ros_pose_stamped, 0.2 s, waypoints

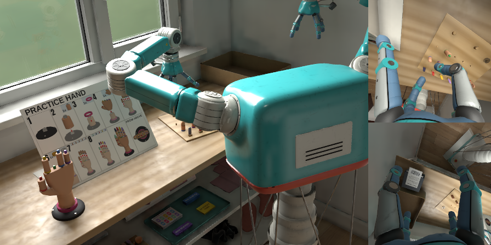R 438 -324 328, 0 0 -100, 0 100 0, 126, tips 0 -73 123, 72 0 123, 0 72 123, -72 0 123. L 475 249 176, 0 1 -100, 99 -13 0, 29, tips 0 21 123, 90 0 114, 0 -21 123, -96 0 109. Base. Camera -936 692 797, 84 -28 -46, -35 -93 -7
right_pose: {position: {x: 0.4380, y: -0.3238, z: 0.3277}, orientation: {x: 0.000, y: -1.000, z: 0.000, w: 0.001}}
right_gripper: {position: 0.1261}
right_thumb: {thumb_x: 0.0000, thumb_y: -0.0726, thumb_z: 0.1232}
right_index: {index_x: 0.0724, index_y: 0.0000, index_z: 0.1233}
right_middle: {middle_x: 0.0000, middle_y: 0.0724, middle_z: 0.1233}
right_ring: {ring_x: -0.0724, ring_y: 0.0000, ring_z: 0.1233}
left_pose: {position: {x: 0.4748, y: 0.2492, z: 0.1756}, orientation: {x: -0.750, y: -0.661, z: -0.002, w: 0.004}}
left_gripper: {position: 0.0291}
left_thumb: {thumb_x: 0.0000, thumb_y: 0.0212, thumb_z: 0.1234}
left_index: {index_x: 0.0900, index_y: 0.0000, index_z: 0.1138}
left_middle: {middle_x: 0.0000, middle_y: -0.0213, middle_z: 0.1232}
left_ring: {ring_x: -0.0962, ring_y: 0.0000, ring_z: 0.1086}
base: {forward: 0.0000, left: 0.0000, turn_left: 0.000}

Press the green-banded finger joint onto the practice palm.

right_pose: {position: {x: 0.4377, y: -0.3237, z: 0.3279}, orientation: {x: 0.000, y: -1.000, z: 0.000, w: 0.000}}
left_pose: {position: {x: 0.5003, y: 0.2135, z: 0.1501}, orientation: {x: -0.754, y: -0.657, z: -0.002, w: 0.002}}
left_gripper: {position: 0.0295}
left_thumb: {thumb_x: 0.0000, thumb_y: 0.0213, thumb_z: 0.1235}
left_index: {index_x: 0.0943, index_y: 0.0000, index_z: 0.1100}
left_middle: {middle_x: 0.0000, middle_y: -0.0207, middle_z: 0.1228}
left_ring: {ring_x: -0.0965, ring_y: 0.0000, ring_z: 0.1086}
